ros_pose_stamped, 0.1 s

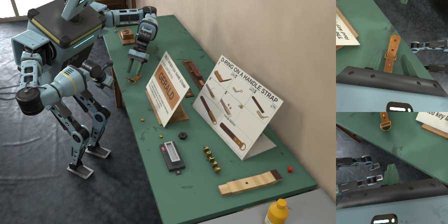R 398 -94 60, 5 56 -83, 100 -8 1, 0. L 418 89 59, -5 -61 -79, -100 8 0, 52. Base. Camera 1265 -1156 967, -35 70 -63, 89 45 0
right_pose: {position: {x: 0.3985, y: -0.0935, z: 0.0603}, orientation: {x: -0.702, y: -0.648, z: -0.219, w: 0.198}}
right_gripper: {position: 0.0000}
left_pose: {position: {x: 0.4179, y: 0.0894, z: 0.0591}, orientation: {x: 0.642, y: -0.695, z: 0.219, w: 0.238}}
left_gripper: {position: 0.0516}
base: {forward: 0.0000, left: 0.0000, turn_left: 0.000}

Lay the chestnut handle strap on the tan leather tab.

right_pose: {position: {x: 0.3966, y: -0.0811, z: 0.0672}, orientation: {x: -0.705, y: -0.644, z: -0.221, w: 0.201}}
left_pose: {position: {x: 0.4359, y: 0.1087, z: 0.0851}, orientation: {x: 0.657, y: -0.681, z: 0.224, w: 0.233}}
left_gripper: {position: 0.0482}
